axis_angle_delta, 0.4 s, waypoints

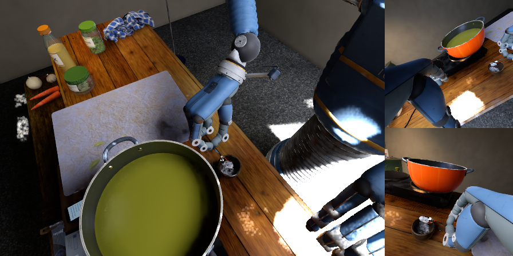R 766 -114 46, 20 39 -90, 98 -7 18, 0, tips 30 62 176, 34 85 178, 11 72 105, -18 68 93. L 643 214 190, 0 0 -100, -100 0 0, 154, tips 27 17 196, 37 -167 198, 7 -168 200, -22 -169 194. Camera 958 172 649, -24 -52 -82, -87 50 -6

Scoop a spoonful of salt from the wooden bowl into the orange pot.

right position: 0.0 0.1 0.0; rotation: 0.65 -0.08 -0.76 0.1; thumb: 0.0 0.1 0.0; index: 0.1 -0.3 -0.2; middle: 0.0 -0.1 0.2; ring: 0.0 -0.1 0.2
left position: 0.0 0.0 0.0
